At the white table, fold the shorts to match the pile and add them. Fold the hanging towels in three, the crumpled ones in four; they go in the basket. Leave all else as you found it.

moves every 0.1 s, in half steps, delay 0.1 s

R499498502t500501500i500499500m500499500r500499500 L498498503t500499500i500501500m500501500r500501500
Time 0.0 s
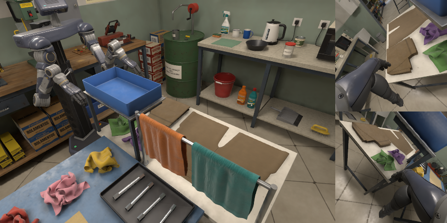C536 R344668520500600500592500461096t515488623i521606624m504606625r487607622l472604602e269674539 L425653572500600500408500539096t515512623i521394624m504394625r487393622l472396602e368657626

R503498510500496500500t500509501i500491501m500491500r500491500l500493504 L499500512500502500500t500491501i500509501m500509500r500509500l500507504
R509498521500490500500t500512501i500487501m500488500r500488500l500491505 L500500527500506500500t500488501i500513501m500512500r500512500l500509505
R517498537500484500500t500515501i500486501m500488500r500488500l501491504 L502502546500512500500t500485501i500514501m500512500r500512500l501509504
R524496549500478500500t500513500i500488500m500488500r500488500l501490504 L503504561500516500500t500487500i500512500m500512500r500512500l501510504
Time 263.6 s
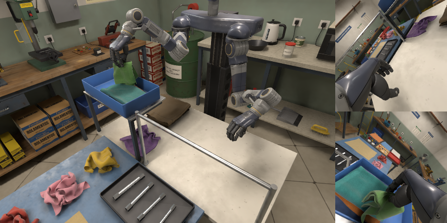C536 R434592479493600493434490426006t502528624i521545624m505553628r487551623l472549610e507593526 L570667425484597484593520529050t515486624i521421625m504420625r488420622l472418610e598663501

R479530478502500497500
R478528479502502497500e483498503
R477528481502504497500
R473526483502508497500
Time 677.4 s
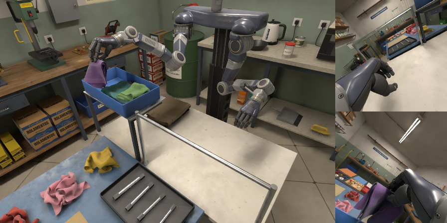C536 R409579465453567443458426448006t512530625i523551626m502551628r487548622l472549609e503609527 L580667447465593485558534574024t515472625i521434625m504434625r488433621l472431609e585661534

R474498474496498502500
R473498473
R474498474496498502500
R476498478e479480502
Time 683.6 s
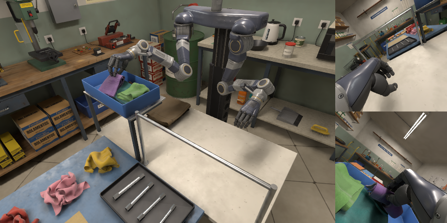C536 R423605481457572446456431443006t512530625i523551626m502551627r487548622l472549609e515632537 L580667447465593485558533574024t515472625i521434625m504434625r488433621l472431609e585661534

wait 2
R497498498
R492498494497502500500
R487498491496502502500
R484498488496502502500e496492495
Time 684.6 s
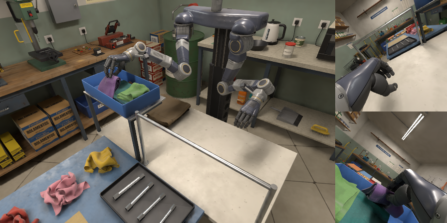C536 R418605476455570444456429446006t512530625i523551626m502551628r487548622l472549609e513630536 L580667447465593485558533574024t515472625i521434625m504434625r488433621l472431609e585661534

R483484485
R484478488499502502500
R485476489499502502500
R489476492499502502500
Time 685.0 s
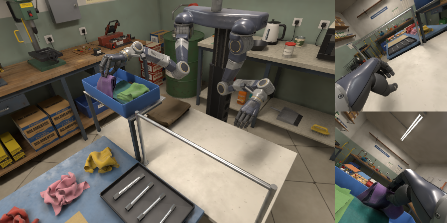C536 R414601472454569444456427447006t512530625i523551626m502551628r487548622l472549609e510627534 L580667447465593485558534574024t515472625i521434625m504434625r488433621l472431609e585661534

R491476496497502500500
R492474497496502502500
R494472498
R493472500
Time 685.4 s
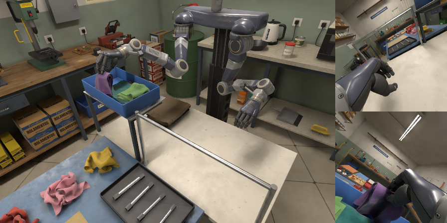C536 R412596470452568444456426448006t512530625i523551626m502551628r487548622l472549609e508623532 L580667447465593485558534574024t515472625i521434625m504434625r488433621l472431609e585661534

R493470503499502502500
R493470503
R494472501499502502500e497478490
R496476502
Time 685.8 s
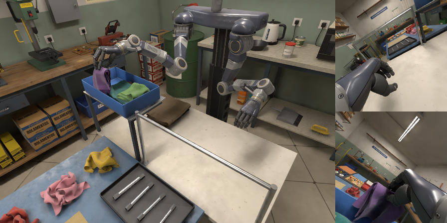C536 R410590470451567444456426449006t512530625i523551626m502551628r487548622l472549609e505619530 L580667447465593485558533574024t515472625i521434625m504434625r488433621l472431609e585661534

R498480503498504499500
R498484503
hold
hold
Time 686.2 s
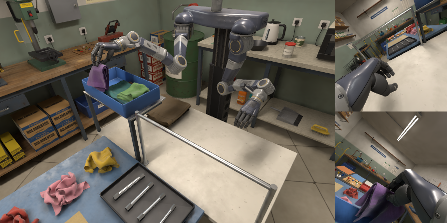C536 R409586470451567445455426450006t512530625i523551626m502551628r487548622l472549609e505615529 L580667447465593485558534574024t515472625i521434625m504434625r488433621l472431609e585661534

hold
hold
hold
hold
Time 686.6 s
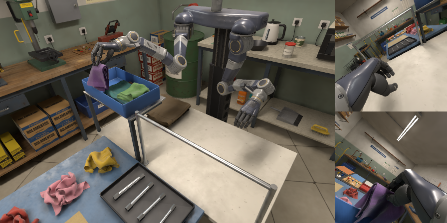C536 R409586470451567445455426450006t512530625i523551626m502551628r487548622l472549609e505615529 L580667447465593485558533574024t515472625i521434625m504434625r488433621l472431609e585661534

hold
hold
hold
hold
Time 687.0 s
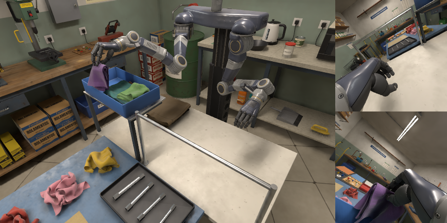C536 R409586470450567445455426450006t512530625i523551626m502551628r487548622l472549609e505615529 L580667447465593485558533574024t515472625i521434625m504434625r488433621l472431609e585661534

hold
hold
hold
hold
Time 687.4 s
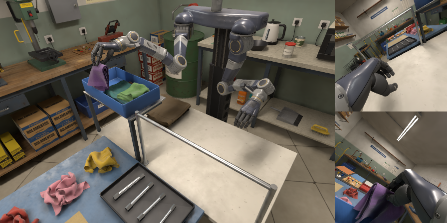C536 R409586470450567445455426450006t512530625i523551626m502551628r487548622l472549609e505615529 L580667447465593485558533574024t515472625i521434625m504434625r488433621l472431609e585661534

hold
hold
R502496504 L496484505502500501500t500507500i500493500m500494500r500494500l500493500
R504492505500500500500 L493466510503500502500t500511500i500490500m500490500r500490500l500490500
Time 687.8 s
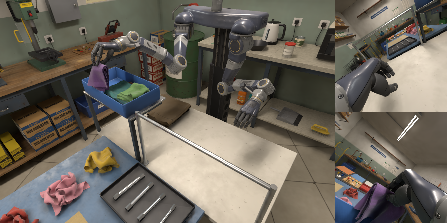C536 R409586470451567445455426450006t512530625i523551626m502551628r487548622l472549609e505615529 L580667447465593485558533574024t515472625i521434625m504434625r488433621l472431609e585661534

R507490507503500500500 L485450514504500505500
R509488509 L481438516505500506500
R510486510502500497500 L477428518507500507500
R510486510 L473426517507500510500
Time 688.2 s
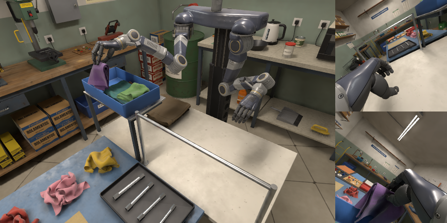C536 R410584470451568446455427449006t512530625i523551626m502551628r487548622l472549609e506614528 L577657450463592488557533575043t515482625i521424625m504424625r488423621l472422610e588661531

R510488510502500497500 L470426518507500510500
R513490509504500495500 L470426518507502510500
R513488509505500496500 L469428519510500510500
R512488511504500498500 L466430520510500510500
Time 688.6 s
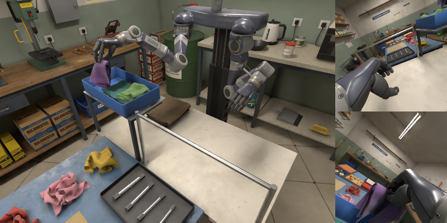C536 R413582472453571447452430447006t512530625i523551626m502551628r487548622l472549609e506612527 L570640453456590494555533577044t515483625i521424625m504424625r488423621l472421609e595662522

R512492511502500497500 L464430519507500510500e546490437
R513494509504500495500 L464432519509500511500
R513494509505500496500 L463432520509500511500
R512494511505500496500 L459432519509500511500
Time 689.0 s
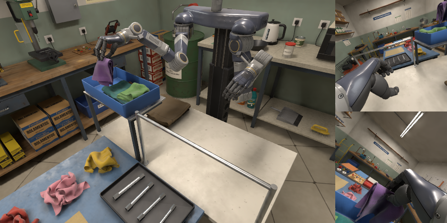C536 R415581473455574450451432445006t512530625i523551626m502551627r487548622l472549609e507610526 L562625457450587500553531579044t515483625i521424625m504424625r488423621l472421609e604660507

R511496513504502495500 L457430518509500511500e539460412
R512496511504502495500 L454426519509500511500e553444410
R513496512506500495500 L453426518511500513500e550432408
R515496511506500495500 L451428516511500513500e538424409
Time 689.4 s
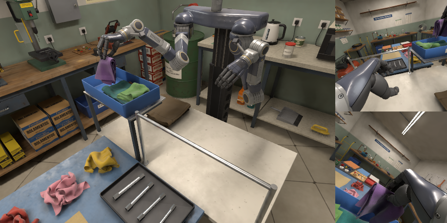C536 R418580475457577453448436443006t512530625i523551626m502551627r487548622l472549609e508609526 L552610461444582505551529581044t515483625i521424625m504424625r488423621l472421609e613651488

R513496512506500495500 L447430518511500513500e523420413
R513496512505500494500 L444434519511498513500e499424420
R512498514505500494500 L441438517511498513500
R513498512506500495500 L439442515511500513500
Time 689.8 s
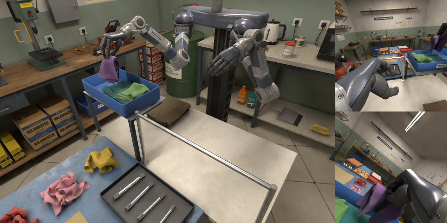C536 R421580477460581456446441440006t512530625i523551626m502551627r487548622l472549609e509606525 L541595465437577512548527583044t515483625i521424625m504424625r488423621l472421609e618633468

R512496511506500495500 L439452515511500513500
R513496512505500496500 L441462514508500513500
R513498512506500495500e508488496 L438472514508500513500
R513498512506500495500 L436480513509502514500
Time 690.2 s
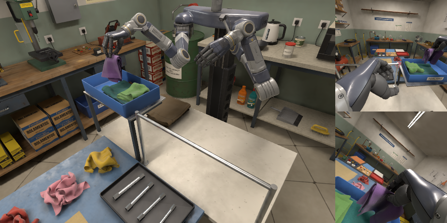C536 R424579479463584459444445438006t512529625i523550626m502551627r487548622l472549609e510605525 L527584467430570517546525585044t515483625i521424625m504424625r488423621l472421609e609622457

R515498511506500495500 L433486511511506515500
R515498511505500494500 L429490506510510517500
R513498512505500494500 L424492502508514520500
R513498512506500495500 L421492500506518522500
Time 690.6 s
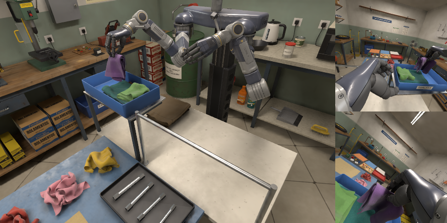C536 R427579481467587463442450435006t512529625i522550626m502550627r487548622l472549609e511602524 L512580469424560526547523585044t515483625i521424625m504424625r488423621l472421609e598623456

R513496512506500495500 L418492500506522522500
R513496512506500495500 L417494499505522524500
R513498512506500495500 L415496498505522524500
R512500511506500495500 L415496498505520521500
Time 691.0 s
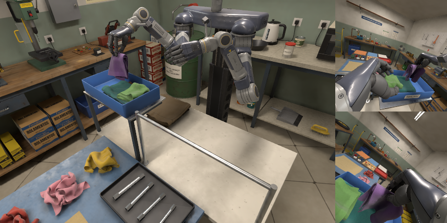C536 R430579483470590467440456433006t512529625i522550626m502550627r487548622l472549609e511600523 L494579469421546541556527578044t515483625i521424625m504424625r488423621l472421609e588631461

R512498511505500494500 L416496501503516517500
R512498511505500494500 L416498503502512514500
R512498511505500496500 L418498507500508510500
R513498509505500496500 L423500511499504504500
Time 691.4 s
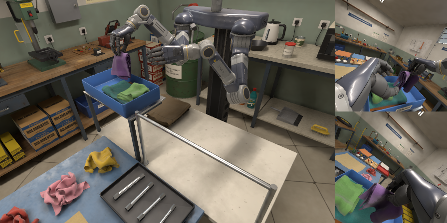C536 R433579484474592471438461432006t512529625i522550626m502550627r487548622l472549609e512599523 L475578469422534553562532571044t515483625i521424625m504424625r488423621l472421609e578632464

R510498510505500496500 L428508514
R509498509 L435514515
R505498506502500497500 L449514512
R506498505 L465510511e482494504
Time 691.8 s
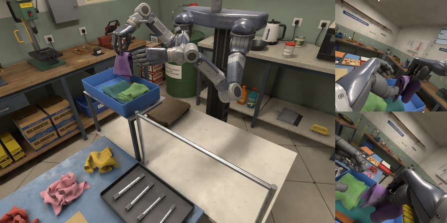C536 R435579486476593474438464430006t512529625i522550626m502550627r487548622l472549609e512598523 L458580472423533554563534570044t515483625i521424625m504424625r488423621l472421609e569630465

L483504507
hold
hold
hold
